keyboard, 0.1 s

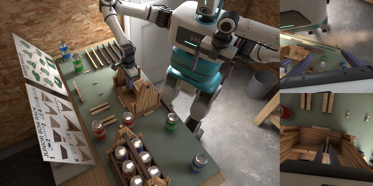R -59 878 759, 0 100 0, -49 0 87, 22. L 303 633 612, 0 100 0, 80 0 -59, 128. Base. Camera 967, 0 78 62, 100 0 0

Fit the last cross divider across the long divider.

R> r12
